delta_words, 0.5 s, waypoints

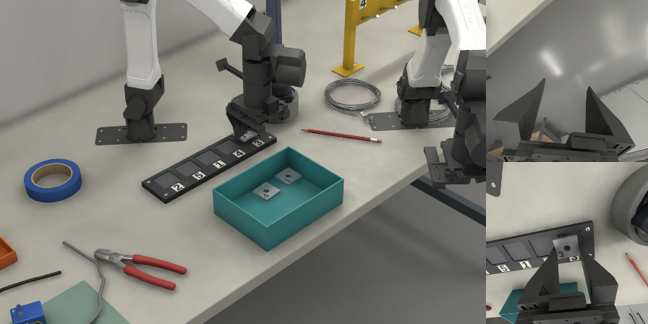R -29 967 1420, -1 100 1, 75 0 66, 39. L 352 900 1150, 0 100 7, 100 0 -2, 75. Camera 1003, -2 60 80, 100 3 0

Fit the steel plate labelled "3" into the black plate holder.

R right 6 down 6 away 6 ccw 1 tipright 1 close 10 L right 0
